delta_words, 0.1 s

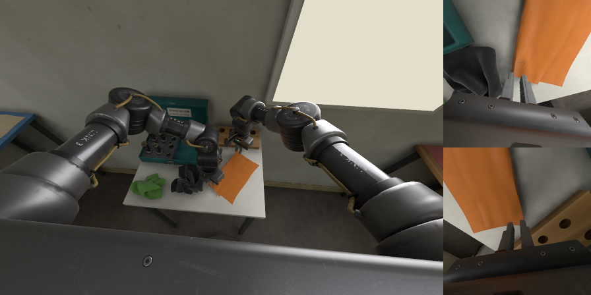R 90 695 469, -1 100 0, -79 -1 62, 13. L -44 696 299, 1 100 0, 79 -1 -62, 13. Base. Head 5 55. Camera 741, 0 82 57, 100 0 0

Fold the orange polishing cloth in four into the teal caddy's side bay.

R right 5 up 3 near 7 tipaway 0 L right 4 up 3 near 3 tipaway 0 B500500500 E500500
